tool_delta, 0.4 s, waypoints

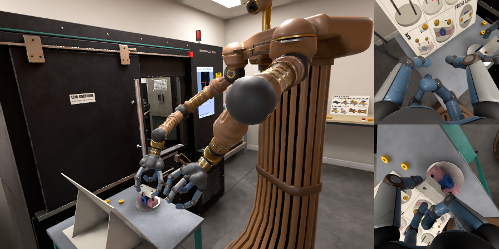R -240 543 957, -26 90 -35, 79 -1 -61, 110, tips 0 -60 180, -26 0 113, 0 69 180, -49 0 179. L -80 483 757, -69 71 -15, -64 -50 59, 56, tips 0 44 182, 32 0 179, 0 -32 179, 26 0 113. Base. Camera 1492, -1 22 98, 100 5 0

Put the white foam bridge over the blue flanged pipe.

R508499518500500500485t500506499i500500500m500491499r500500500 L500500500500500500501t500501500i500500500m499499500r500500500 B500500500
